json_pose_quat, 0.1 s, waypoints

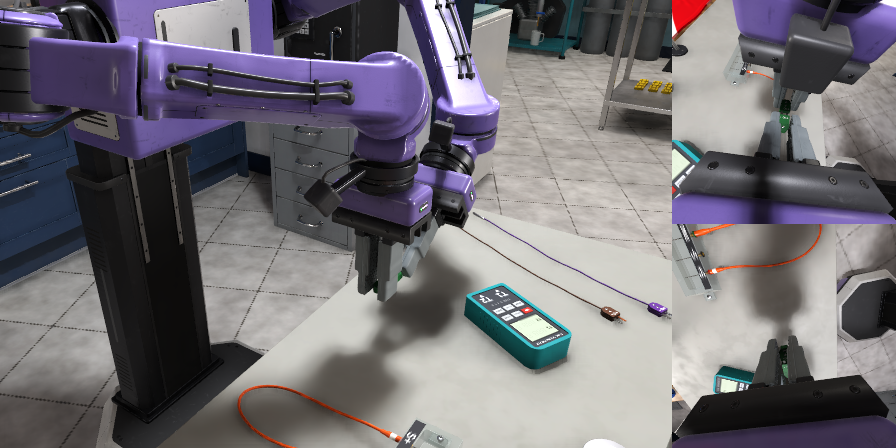R 555 -190 896, 1 -4 -100, -100 1 -1, 15. L 556 -141 901, 0 -80 -60, -100 1 0, 15. Camera 819 -672 1267, -49 73 -47, 83 56 0
{"right": {"position": [0.555, -0.190, 0.896], "rotation": [0.008, 0.704, -0.710, 0.017], "gripper": 0.015}, "left": {"position": [0.556, -0.141, 0.901], "rotation": [0.319, 0.630, -0.633, 0.317], "gripper": 0.015}}

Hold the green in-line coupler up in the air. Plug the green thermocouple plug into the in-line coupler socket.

{"right": {"position": [0.555, -0.178, 0.897], "rotation": [0.001, 0.705, -0.709, 0.008], "gripper": 0.000}, "left": {"position": [0.555, -0.145, 0.902], "rotation": [0.322, 0.625, -0.636, 0.318], "gripper": 0.000}}
